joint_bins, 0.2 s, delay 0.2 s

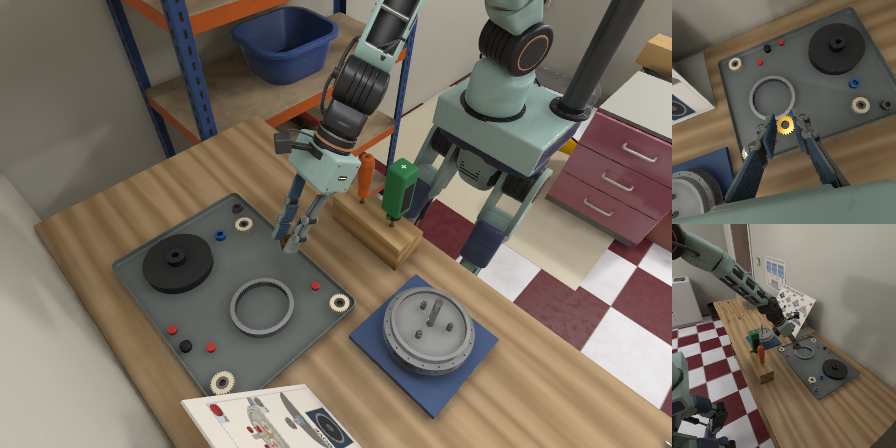R joints 17 27 18 112 -43 14 -138, 619 -32 133, 51 -6 -86, -10 -99 0, 25. Torso joints 375. Base. Camera 874 339 697, -46 -45 -77, -72 69 2

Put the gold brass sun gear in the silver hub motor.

112 124 131 126 128 139 139 2 128 128 128 128
